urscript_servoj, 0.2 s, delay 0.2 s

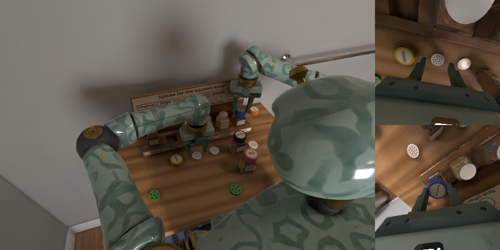R joints 104 29 -77 82 -138 130 27, 585 -163 111, 0 1 -100, 36 93 0, 45. L joints 108 23 -95 102 126 -103 110, 488 59 38, -1 -1 -100, -1 -100 1, 54. Torso joints 218. Base. Camera 60 209 609, 70 -19 -69, -28 -96 -2
servoj([1.8160, 0.5109, -1.3385, 1.4342, -2.4108, 2.2614, 0.4698]) # right
rq_move(152) # right
servoj([1.8917, 0.3980, -1.6642, 1.7750, 2.2018, -1.8004, 1.9253]) # left
rq_move(131) # left
set_torso([0.218])
set_base([0.000, 0.000, 0.0000])

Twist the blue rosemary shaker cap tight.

servoj([1.8142, 0.5095, -1.3342, 1.4335, -2.4196, 2.2747, 0.5279]) # right
rq_move(117) # right
